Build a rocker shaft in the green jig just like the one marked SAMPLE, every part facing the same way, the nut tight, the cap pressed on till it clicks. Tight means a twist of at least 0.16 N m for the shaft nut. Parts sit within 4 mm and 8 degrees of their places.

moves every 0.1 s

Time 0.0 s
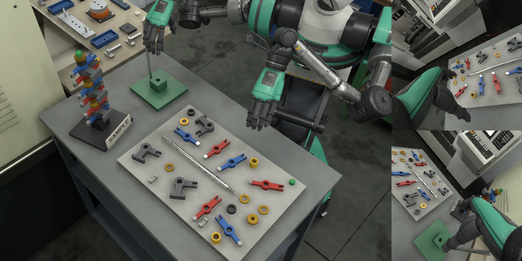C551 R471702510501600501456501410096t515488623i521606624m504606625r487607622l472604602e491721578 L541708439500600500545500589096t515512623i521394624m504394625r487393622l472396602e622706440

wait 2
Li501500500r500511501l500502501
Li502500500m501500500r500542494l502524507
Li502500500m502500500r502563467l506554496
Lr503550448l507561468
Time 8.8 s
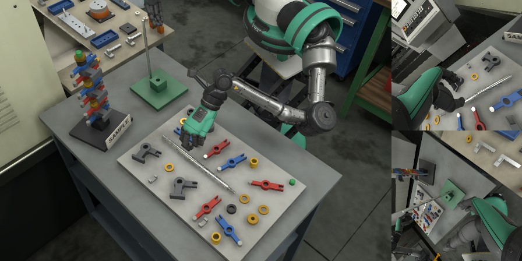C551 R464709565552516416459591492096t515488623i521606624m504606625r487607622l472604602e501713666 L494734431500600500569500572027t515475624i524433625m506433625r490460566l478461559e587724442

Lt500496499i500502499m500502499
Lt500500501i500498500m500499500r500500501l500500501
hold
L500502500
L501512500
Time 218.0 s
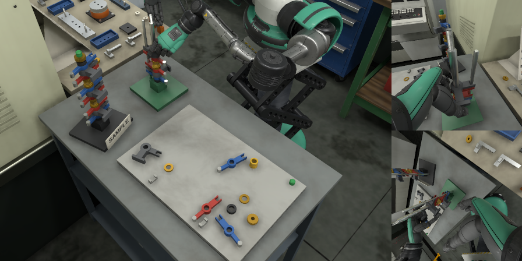C551 R464709565552516416459591492096t515488623i521606624m504606625r487607622l472604602e501712666 L462720524459585534565501576055t515501624i515406625m507456567r490458559l478459552e547686457

Lm500500506r500502506l501502506
Lm500501505r500501505
Lr500502503l501500504
Lr500500502l500500502
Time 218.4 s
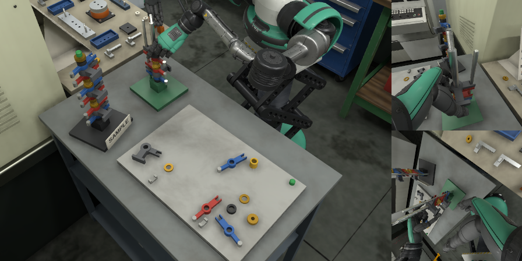C551 R464709565552516416459591492096t515488623i521606624m504606625r487607622l472604602e501712666 L462720524459585534565501576055t515501624i515406625m507457573r490460565l479461559e547686457

L501499500m500500501
L504493497
L508484493
L517479487
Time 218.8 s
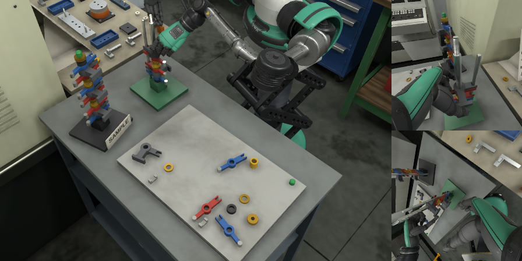C551 R464709565552516416459591492096t515488623i521606624m504606625r487607622l472604602e501712666 L464717523459585534565501576055t515501624i515406625m507457574r490460566l478461559e549685456

L526480479
L532487471500503500500
L534495464500507500500
L532505459499514499500
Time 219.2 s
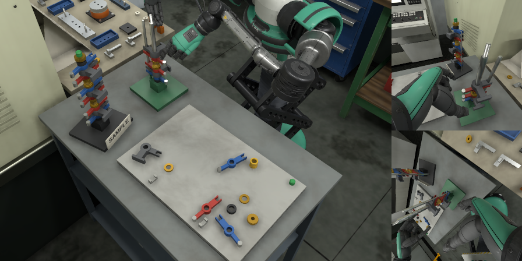C551 R464709565552516416459591492096t515488623i521606624m504606625r487607622l472604602e501712666 L478712510461585536570502571055t515501624i515406625m507457574r490460566l478461559e564686446

L529514455499521499500e571520472
L526519453499525499500e575521479
L526521452499526499500e570518489
L525520453499527500500e560514497
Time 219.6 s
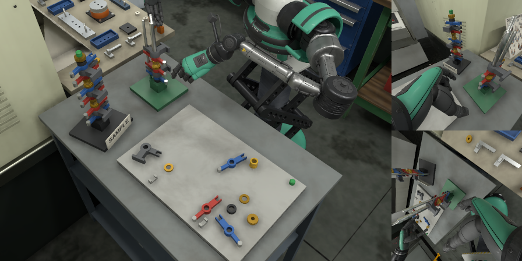C551 R464709565552516416459591492096t515488623i521606624m504606625r487607622l472604602e501712666 L489720491477586545590502543055t515501624i515406625m507457574r490460566l478461559e593694437

L524520453500527500500e550511501
L524520453499527500500
L524520453499526500500
L524520454499527500500
